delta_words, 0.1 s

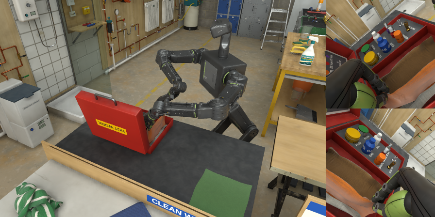R 0 864 1243, -1 100 -5, -94 0 35, 0, tips 13 35 125, 23 46 124, 8 50 126, -10 43 56, -22 42 51. L -85 862 1075, 5 100 6, 83 -1 -56, 0, tips 13 -37 123, 23 -48 125, 6 -51 123, -10 -43 56, -22 -42 51. Base. Camera 996, 0 56 83, 100 -1 0

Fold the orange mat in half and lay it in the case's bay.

R right 4 up 4 near 3t503524491i498493497m497490495r500500500l501499500 L right 4 up 5 near 3t504485495i497510496m500504498r500500500l501501500 B500500500
